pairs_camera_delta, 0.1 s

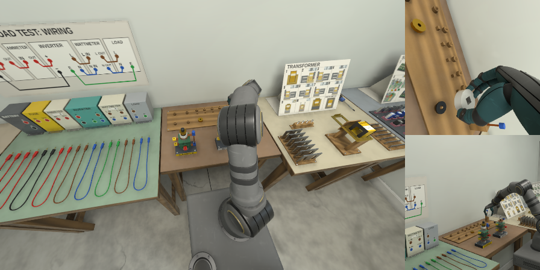R 176 -157 753, 24 47 85, -50 -69 53, 29, tips 13 19 104, 20 61 105, 5 60 105. Base. Head -10 52. Camera 613, 0 -61 -79

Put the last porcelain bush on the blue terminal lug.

position x=-18 y=+31 z=-63 rotation rx=-0.6 ry=-0.1 rz=+0.0 grip=-14 thumb thumb_x=+1 thumb_y=+11 thumb_z=-2 index index_x=-1 index_y=-6 index_z=-1 middle middle_x=+0 middle_y=-5 middle_z=-1 | base forward=+0 left=+0 turn_left=+0.0
